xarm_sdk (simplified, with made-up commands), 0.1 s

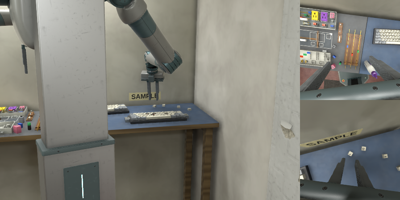R 562 -654 865, 19 -16 -97, -62 -78 0, 33. L 568 -18 1074, 0 0 -100, 0 -100 0, 128. Base. Camera -1197 268 1334, 87 -44 -24, -45 -89 0
right.set_servo_cartesian([561.7, -653.9, 865.1, 180.0, -14.4, -38.5])
right.set_gripper_position(216)
left.set_servo_cartesian([567.8, -18.2, 1073.5, -179.9, 0.1, 0.1])
left.set_gripper_position(850)
base.move(0.0, 0.0, 0.0)

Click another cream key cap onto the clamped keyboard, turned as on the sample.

right.set_servo_cartesian([582.2, -668.3, 852.6, 179.8, -18.1, -58.3])
left.set_servo_cartesian([568.4, -18.1, 1073.1, -180.0, 0.1, 0.1])
base.move(0.0, -0.1, 0.0)
